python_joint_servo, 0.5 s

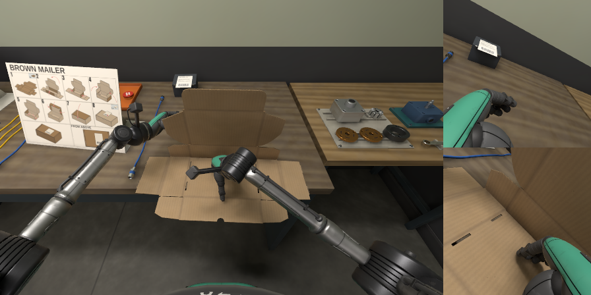R joints 24 19 -50 106 11 -77 42, 426 10 22, -8 6 -99, 97 23 -7, 96, tips 15 -12 123, 21 102 126, 3 108 125, -13 107 122, -28 104 102. L joints 27 31 -26 78 84 -33 24, 606 124 107, 14 -89 -43, -99 -17 2, 96, tips 21 11 124, 21 -106 124, 4 -106 126, -13 -107 122, -28 -104 102. Torso joints 356. Base. Head 0 46. Camera 93 -1 553, 68 0 -74, 0 -100 0
right.servo_j([0.417, 0.330, -0.873, 1.849, 0.191, -1.342, 0.741])
right.gripper.move(0.096)
right.move_thumb(0.015, -0.012, 0.123)
right.move_index(0.021, 0.102, 0.126)
right.move_middle(0.003, 0.108, 0.125)
right.move_ring(-0.013, 0.107, 0.122)
right.move_little(-0.028, 0.104, 0.102)
left.servo_j([0.473, 0.534, -0.459, 1.364, 1.470, -0.574, 0.411])
left.gripper.move(0.096)
left.move_thumb(0.021, 0.011, 0.124)
left.move_index(0.021, -0.106, 0.124)
left.move_middle(0.004, -0.106, 0.126)
left.move_ring(-0.013, -0.107, 0.122)
left.move_little(-0.028, -0.104, 0.102)
torso.move(0.356)
base.move(0.000, 0.000, 0.000)
head.move(-0.001, 0.799)

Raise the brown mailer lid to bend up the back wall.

right.servo_j([0.422, 0.322, -0.870, 1.822, 0.227, -1.350, 0.726])
right.move_thumb(0.015, -0.013, 0.123)
right.move_index(0.021, 0.106, 0.124)
right.move_middle(0.006, 0.102, 0.127)
left.servo_j([0.251, 0.643, -0.428, 1.633, 1.386, -0.468, 0.491])
left.move_thumb(0.016, 0.017, 0.121)
left.move_index(0.021, -0.106, 0.125)
